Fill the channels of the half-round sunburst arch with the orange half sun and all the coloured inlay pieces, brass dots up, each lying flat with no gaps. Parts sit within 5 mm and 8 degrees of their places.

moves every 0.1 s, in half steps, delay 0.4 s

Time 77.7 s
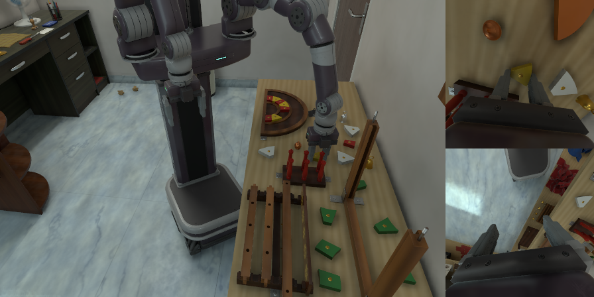C540 R469628442499600501591500541094e452507464 L581680448500600500600500500038e561562474

L484444552500512500500
L477458580500518502500
L473476598502520502500
L471492604502520500500
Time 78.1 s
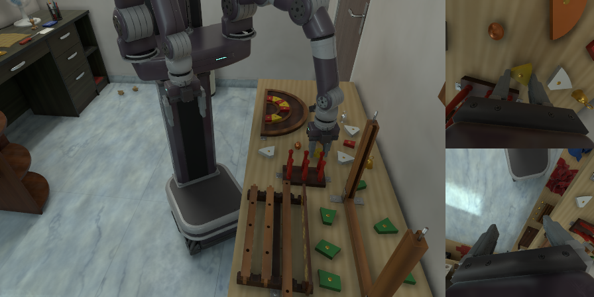C540 R469628442499600501591500541094e452507464 L581673449501600500600499500038e560555475

L469498604502522500500
L469498602502522500500
Re500500502 L467498602500520500500e524488542
L467498604500520500500e528494548
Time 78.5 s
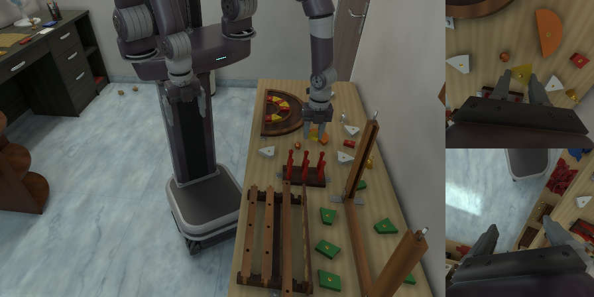C540 R469628442499600501591500541094e452507464 L576664467500600499599499486038e561541484

L471498602502522500500e528498556
Re502500500 L471498602502520500500e530504558
L471502596502518500500
L473506586502518500500
